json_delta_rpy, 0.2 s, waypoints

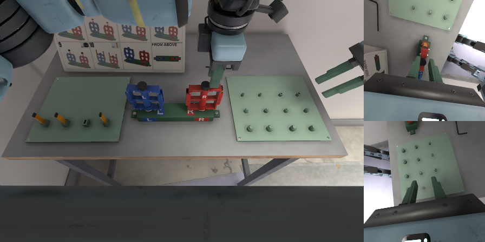R 493 -370 95, 0 62 -79, 100 1 0, 36. L 468 -72 153, 1 1 -100, -100 0 -1, 22. Base. Head 0 60. Camera 190 -1 441, 50 0 -87, 0 -100 0

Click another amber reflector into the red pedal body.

{"right": {"position": {"x": 0.2, "y": 0.5, "z": -0.2}, "rotation": {"roll": -0.1, "pitch": 0.0, "yaw": 0.0}}, "left": {"position": {"x": -5.0, "y": 50.0, "z": 1.0}, "rotation": {"roll": 0.0, "pitch": 0.2, "yaw": 0.0}}, "base": {"forward": 0.1, "left": 0.0, "turn_left": 0.0}, "head": {"pan": 0.1, "tilt": -0.1}}
